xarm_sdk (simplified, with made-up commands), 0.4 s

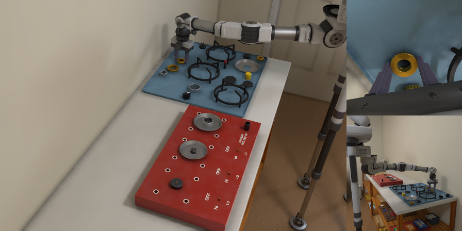R 929 35 22, 0 0 -100, -98 18 0, 47. Base. Camera 316 1848 1164, 26 -74 -62, -93 -36 4
arm.set_servo_cartesian([928.7, 34.6, 22.2, -180.0, -0.1, -100.4])
arm.set_gripper_position(366)
base.move(0.0, 0.0, 0.0)

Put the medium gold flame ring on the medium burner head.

arm.set_servo_cartesian([925.8, 39.1, 50.3, -180.0, 0.0, -100.4])
arm.set_gripper_position(337)
base.move(-0.2, 0.0, 0.0)
